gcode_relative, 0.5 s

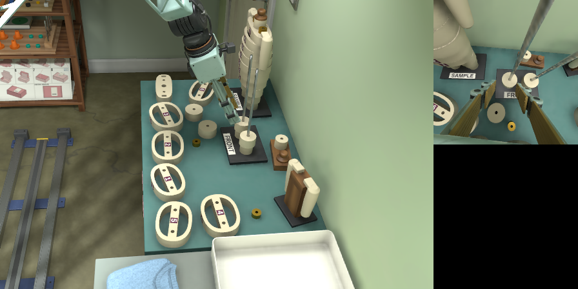R 1016 -77 110, 32 -29 -90, -68 -73 0, 59. Base. Camera 86 -809 1010, 57 48 -66, 68 -73 7

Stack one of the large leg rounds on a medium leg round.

G91 G1 X-14.5 Y82.6 Z-3.1 A0.3 B0.2 C17.3 S72.4
